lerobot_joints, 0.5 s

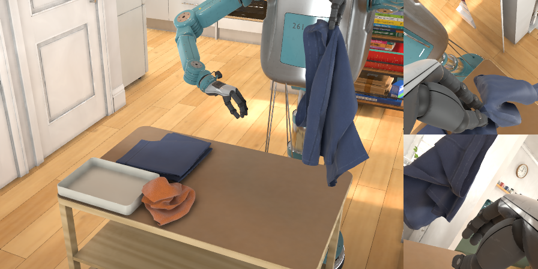R joints 47 50 -70 87 142 -33 -77, 461 -127 1070, 6 57 -82, 44 72 53, 27, tips 15 26 124, 21 67 125, 4 68 125. L joints 120 22 -92 74 117 -110 -127, 473 147 1408, 53 0 -85, 85 -6 52, 0, tips 17 -36 126, 22 -52 126, 4 -49 126. Torso joints 504. Base. Camera 1934 425 1829, -80 -38 -47, -43 90 0
{"right_j1.pos": 46.7, "right_j2.pos": 49.8, "right_j3.pos": -69.5, "right_j4.pos": 87.0, "right_j5.pos": 141.7, "right_j6.pos": -33.2, "right_j7.pos": -77.0, "right_grip.pos": 28, "right_thumb_x.pos": 15.3, "right_thumb_y.pos": 25.9, "right_thumb_z.pos": 124.5, "right_index_x.pos": 21.0, "right_index_y.pos": 67.1, "right_index_z.pos": 125.4, "right_middle_x.pos": 4.3, "right_middle_y.pos": 67.8, "right_middle_z.pos": 125.0, "left_j1.pos": 120.2, "left_j2.pos": 21.8, "left_j3.pos": -92.3, "left_j4.pos": 73.8, "left_j5.pos": 117.0, "left_j6.pos": -110.2, "left_j7.pos": -127.3, "left_grip.pos": 0, "left_thumb_x.pos": 17.0, "left_thumb_y.pos": -35.7, "left_thumb_z.pos": 126.0, "left_index_x.pos": 22.2, "left_index_y.pos": -52.0, "left_index_z.pos": 126.2, "left_middle_x.pos": 3.8, "left_middle_y.pos": -49.0, "left_middle_z.pos": 126.3, "t1.pos": 503.6, "forward.pos": 0.0, "left.pos": 0.0, "turn_left.pos": 0.0}

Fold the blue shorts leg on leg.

{"right_j1.pos": 55.5, "right_j2.pos": 47.5, "right_j3.pos": -75.5, "right_j4.pos": 86.4, "right_j5.pos": 139.7, "right_j6.pos": -31.7, "right_j7.pos": -56.7, "right_grip.pos": 28, "right_thumb_x.pos": 15.3, "right_thumb_y.pos": 26.0, "right_thumb_z.pos": 124.5, "right_index_x.pos": 20.7, "right_index_y.pos": 67.9, "right_index_z.pos": 125.5, "right_middle_x.pos": 4.4, "right_middle_y.pos": 67.8, "right_middle_z.pos": 125.0, "left_j1.pos": 124.7, "left_j2.pos": 22.4, "left_j3.pos": -97.3, "left_j4.pos": 79.9, "left_j5.pos": 119.7, "left_j6.pos": -106.6, "left_j7.pos": -127.7, "left_grip.pos": 0, "left_thumb_x.pos": 16.8, "left_thumb_y.pos": -55.1, "left_thumb_z.pos": 119.9, "left_index_x.pos": 19.9, "left_index_y.pos": -40.1, "left_index_z.pos": 122.2, "left_middle_x.pos": 4.5, "left_middle_y.pos": -42.6, "left_middle_z.pos": 123.1, "t1.pos": 503.5, "forward.pos": -0.1, "left.pos": 0.0, "turn_left.pos": 0.0}
